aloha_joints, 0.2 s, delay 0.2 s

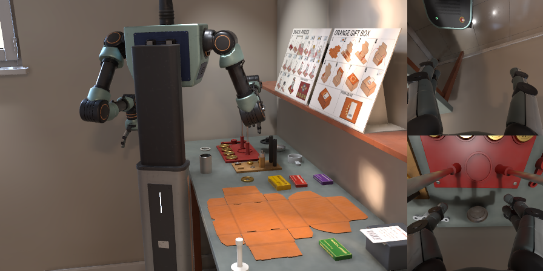R joints -1 20 115 18 -109 -18, 412 -322 137, 6 -5 -100, 90 42 4, 102, tips 0 -60 145, 12 59 147, -12 59 146. L joints -44 6 137 4 -85 -85, 218 250 81, 14 0 -99, 0 100 0, 126, tips 0 75 145, 12 -74 147, -12 -74 147. Torso joints 889. Base. Camera -1675 -558 645, 94 23 -25, 23 -97 -4
[-0.771, 0.112, 2.389, 0.070, -1.478, -1.491, 1.00, 0.000, 0.075, 0.145, 0.012, -0.074, 0.147, -0.012, -0.074, 0.147, -0.015, 0.343, 2.004, 0.308, -1.905, -0.306, 0.81, 0.000, -0.060, 0.145, 0.012, 0.059, 0.147, -0.012, 0.059, 0.146, 0.889, 0.000, 0.000, 0.000]

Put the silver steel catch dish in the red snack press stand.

[-0.771, 0.113, 2.389, 0.071, -1.477, -1.490, 1.00, 0.000, 0.075, 0.145, 0.012, -0.074, 0.147, -0.012, -0.074, 0.147, 0.041, 0.281, 1.697, 0.212, -1.709, -0.335, 0.81, 0.000, -0.060, 0.145, 0.012, 0.060, 0.147, -0.012, 0.059, 0.147, 0.889, 0.000, 0.000, 0.000]
